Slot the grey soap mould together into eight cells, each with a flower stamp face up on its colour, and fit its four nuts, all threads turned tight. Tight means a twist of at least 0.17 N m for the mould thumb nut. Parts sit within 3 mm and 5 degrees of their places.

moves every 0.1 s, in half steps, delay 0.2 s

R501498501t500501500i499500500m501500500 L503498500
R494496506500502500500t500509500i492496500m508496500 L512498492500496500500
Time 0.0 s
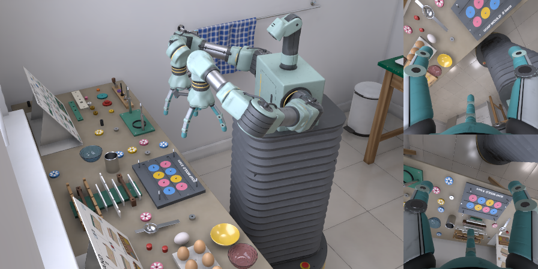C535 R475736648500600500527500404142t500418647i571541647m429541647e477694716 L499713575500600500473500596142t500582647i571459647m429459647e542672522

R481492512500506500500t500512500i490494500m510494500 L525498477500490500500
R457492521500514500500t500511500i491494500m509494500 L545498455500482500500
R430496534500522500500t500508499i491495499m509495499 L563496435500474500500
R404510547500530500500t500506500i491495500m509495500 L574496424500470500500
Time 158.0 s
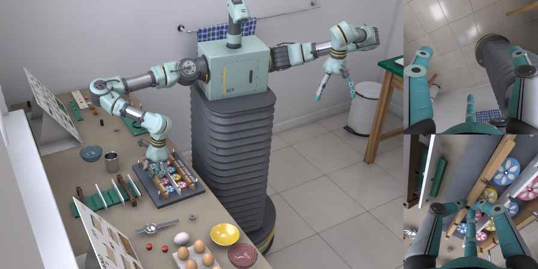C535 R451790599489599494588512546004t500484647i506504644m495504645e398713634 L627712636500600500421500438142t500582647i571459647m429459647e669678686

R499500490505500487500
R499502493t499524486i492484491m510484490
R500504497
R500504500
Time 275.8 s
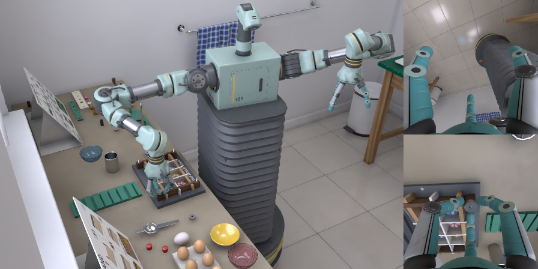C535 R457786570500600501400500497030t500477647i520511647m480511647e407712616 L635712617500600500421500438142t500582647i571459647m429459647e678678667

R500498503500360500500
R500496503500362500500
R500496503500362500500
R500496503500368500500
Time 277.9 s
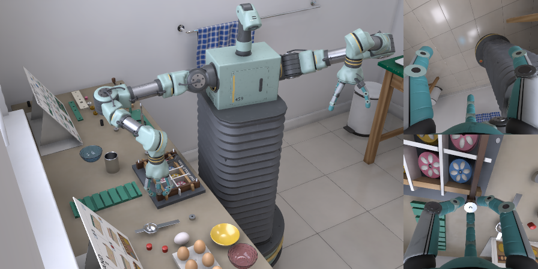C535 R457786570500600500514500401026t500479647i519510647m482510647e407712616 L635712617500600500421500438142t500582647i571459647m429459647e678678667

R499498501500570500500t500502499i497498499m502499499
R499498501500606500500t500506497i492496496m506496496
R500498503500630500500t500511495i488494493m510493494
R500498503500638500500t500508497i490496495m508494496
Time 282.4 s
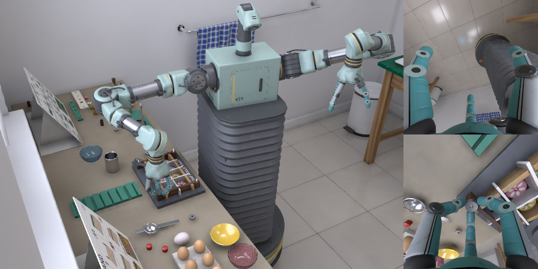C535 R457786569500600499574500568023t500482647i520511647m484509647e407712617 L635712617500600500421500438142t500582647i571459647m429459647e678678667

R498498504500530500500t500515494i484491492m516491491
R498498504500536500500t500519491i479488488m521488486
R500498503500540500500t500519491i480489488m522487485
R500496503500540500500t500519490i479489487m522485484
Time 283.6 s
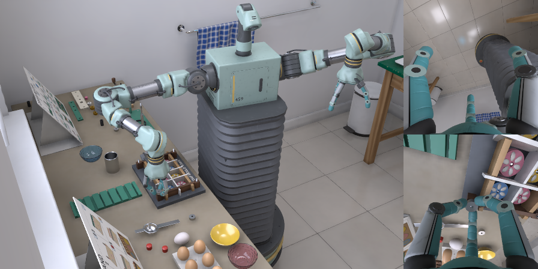C535 R457786569500600500598500519018t500484646i518506645m489512646e407712617 L635712617500600500421500438142t500582647i571459647m429459647e678678667

Ri473497487m516477485
hold
hold
Rt500509496i487496495m510490494
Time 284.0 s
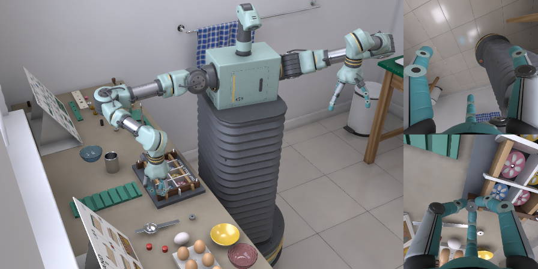C535 R457786569500600499597501523018t500484646i518507645m488511646e407712617 L635712617500600500421500438142t500582647i571459647m429459647e678678667

R501496504t500501500i500499500m501500500
Rt500498500i501501500m499501500
Rt500497500i502502500m497501500
Rt500497499i502503499m497501499
Rt500492500i507506500m491503500
Rt500491500i505505501m491502500
Rt500494500i503504501
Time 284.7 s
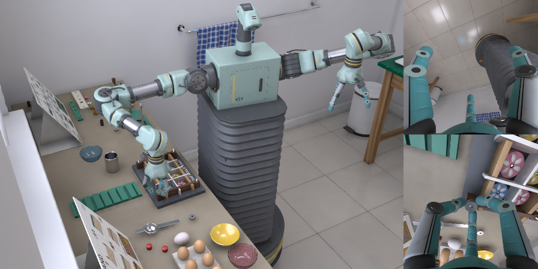C535 R457786569500600499597501522025t500480646i520508646m486513646e407712617 L635712617500600500421500438142t500582647i571459647m429459647e678678667

Ri500502501
Rm498500500
R500496503
R500494506
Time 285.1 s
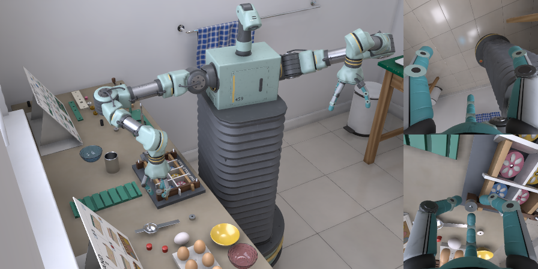C535 R457786569500600499597501522039t500473646i525514647m477515646e407712617 L635712617500600500421500438142t500582647i571459647m429459647e678678667

R501484504500498500500
R503466503500496500500
R516456491500478500500
R536458477500452500500
R560474462501422499500
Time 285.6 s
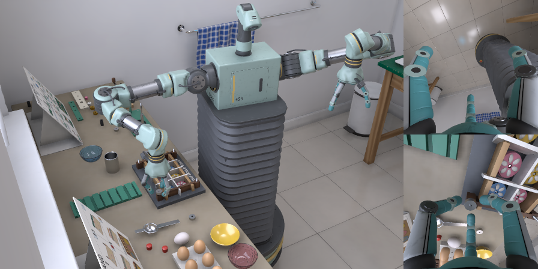C535 R458784570500600499597500523039t500473646i524514647m476515646e406712617 L635712617500600500421500438142t500582647i571459647m429459647e678678667

R579486447501398499500
R591496439500382500500
R596500436499376501500
R595510440499378501500
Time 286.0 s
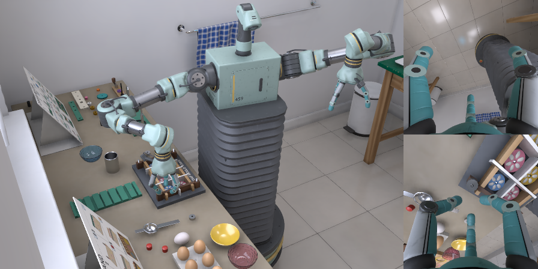C535 R466778564501600500581499559039t500473646i524514647m476514646e412725609 L635712617500600500421500438142t500582647i571459647m429459647e678678667

R589522443500384500500
R572540454500402500500
R550556466499430499500
R527558482497460500500
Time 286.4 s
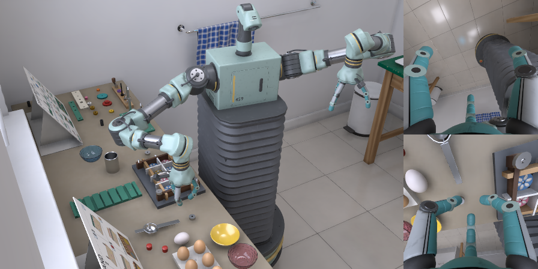C535 R483780552500600500519500598039t500473646i524514647m476515646e426732592 L635712617500600500421500438142t500582647i571459647m429459647e678678667

R511548495
R503530500
hold
hold
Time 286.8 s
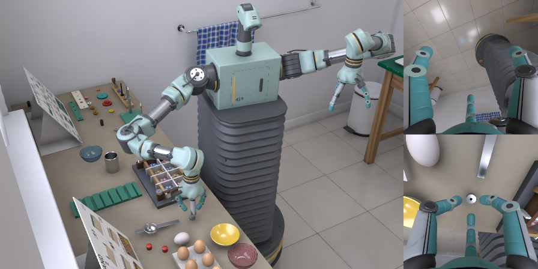C535 R490790547500600500486500599039t500473646i524514647m476515646e432736588 L635712617500600500421500438142t500582647i571459647m429459647e678678668

R500498503
hold
hold
hold
hold
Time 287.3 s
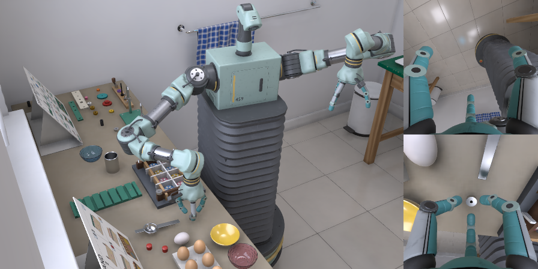C535 R490792547500600500486500599039t500473646i524514647m476515646e432737588 L636712617500600500421500438142t500582647i571459647m429459647e678678668

R499512501t500504500i495498500m503497500
R497526503500498500500
R497532503i495497500
R498522504t500504501i495497500m504498501
Rt500504501i496497500
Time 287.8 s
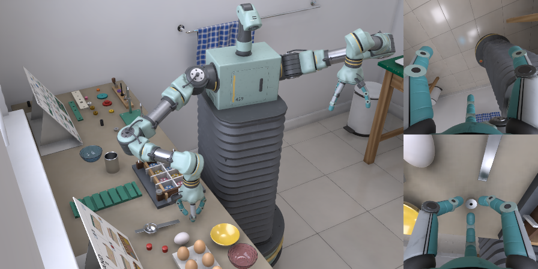C535 R490795547500600500486500599033t500476646i521512647m478512646e433738588 L635712617500600500421500438142t500582647i571459647m429459647e678678667

Rt500504500i495497500m504498500
Rt500506500i495497500m505497500
Rt500506500i495497500m505497500
Rt500501500i499500500m505497500
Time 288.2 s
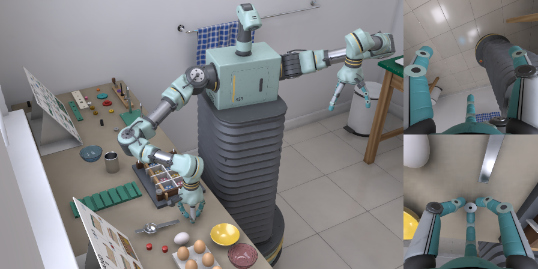C535 R490797548500600500485500599024t500480647i516509647m482510647e433740589 L635712617500600500421500438142t500582647i571459647m429459647e678678667

Rt500503498i495497497m505497497
Rt500506496i491494495m509495495
Rt500508496i490494495
Rt500507497m507496496
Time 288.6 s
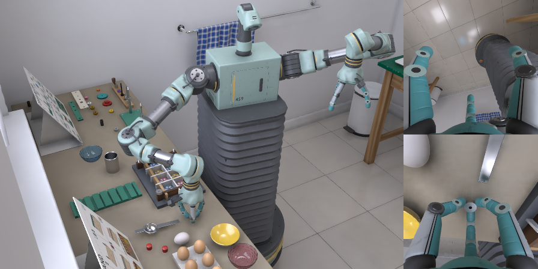C535 R490797548500600500485500599021t500481647i515509647m484509647e433740589 L635712617500600500421500438142t500582647i571459647m429459647e678678667

hold
R500494503
R500488503
R501470501
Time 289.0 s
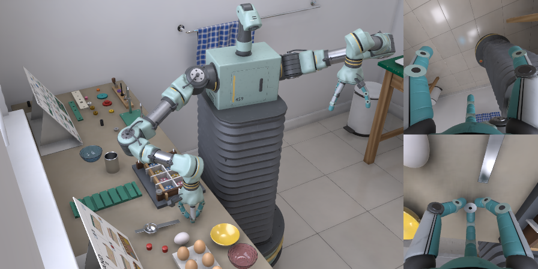C535 R490797548500600500485500599020t500482647i514508647m484509647e433740589 L635712617500600500421500438142t500582647i571459647m429459647e678678667

R504450502500498500500
R517428498500486500500
R534418498500470500500
R558424494500448500500
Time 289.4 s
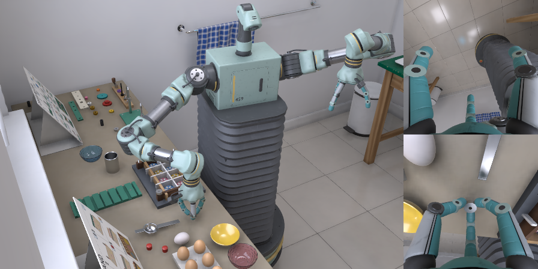C535 R490792548500600500485500599020t500482647i514508647m484509647e432738588 L635712617500600500421500438142t500582647i571459647m429459647e678678667

R579440494500432500500
R584464492500426500500
R578480492500432500500
R558492494500448500500
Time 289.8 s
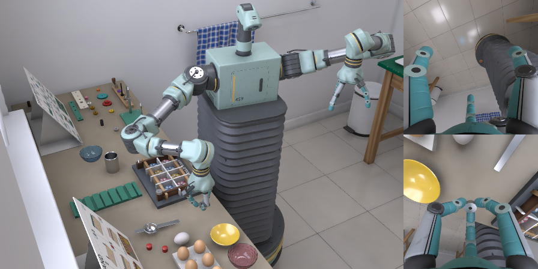C535 R501780546500600500454500589020t500482647i514508647m484509647e438731581 L635712617500600500421500438142t500582647i571459647m429459647e678678667

R541496497500464500500
R521498499500480500500
hold
hold
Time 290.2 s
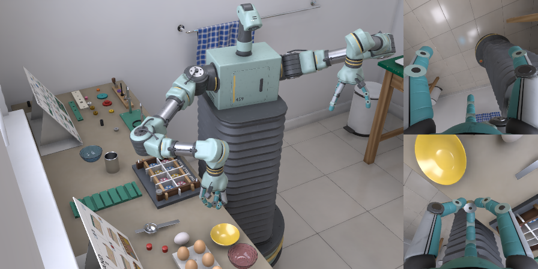C535 R511779545500600500429500570020t500482647i514508647m484509647e447728575 L636712617500600500421500438142t500582647i571459647m429459647e678678667

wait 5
R497494503 L499494501
R499486501e503496500 L499486501e499488496
R499472501e503480500 L499472501e499474496
R499456501e504464499 L498456504e500458497
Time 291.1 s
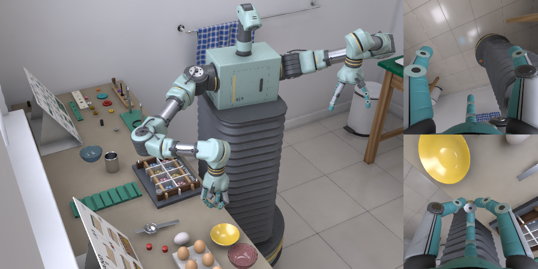C535 R512779545500600500428500569020t500482647i514508647m484509647e448728574 L636712617500600500421500438142t500582647i571459647m429459647e678678668

R499442501e501448499 L498442504e499448496
R500434503e503442497 L498434504e497442497
R500436503e503444497 L499438501e496444496
R500446503e503452497 L499448501e499450496
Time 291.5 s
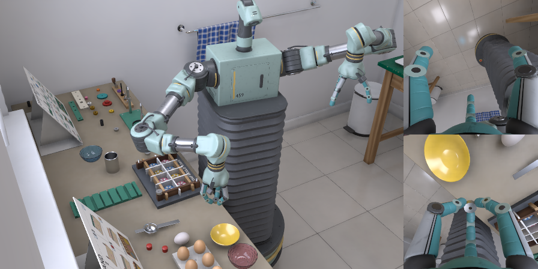C535 R511772545500600500428500569020t500482647i514508647m484509647e448723574 L636706617500600500421500438142t500582647i571459647m429459647e677671668

R499452501e503454500 L499452501e499454496
R499454501e503456500 L499454501e502454496
R499448501e503450500 L500448503e500450497
R500446503e503450500 L500446503e500448497
